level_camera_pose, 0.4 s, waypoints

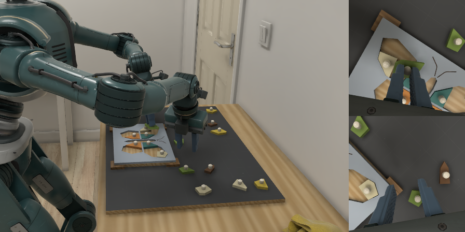R 56 492 999, 9 96 27, 93 1 -37, 36. L -62 500 1190, 17 98 11, 48 1 -88, 11. Base. Camera 571, 1 37 93, 100 -4 0
R514623500509596527593501463036 L485625548517598511548501412011 B500500500

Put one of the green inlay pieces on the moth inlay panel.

R530624490507597521594501465036 L491625521519598508537501407000
